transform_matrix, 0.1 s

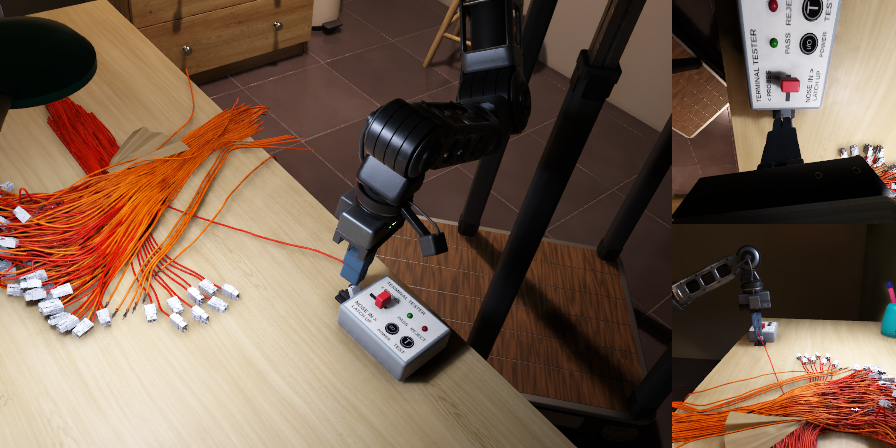R 386 586 48, 13 3 -99, 46 88 9, 1. Camera 388 1179 697, 4 -72 -69, -98 -15 10
matrix: -0.879 0.460 0.126 0.386 0.467 0.884 0.031 0.586 -0.097 0.086 -0.992 0.048; gripper: 0.001

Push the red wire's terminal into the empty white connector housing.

matrix: -0.879 0.460 0.126 0.386 0.467 0.884 0.032 0.586 -0.096 0.087 -0.992 0.048; gripper: 0.000
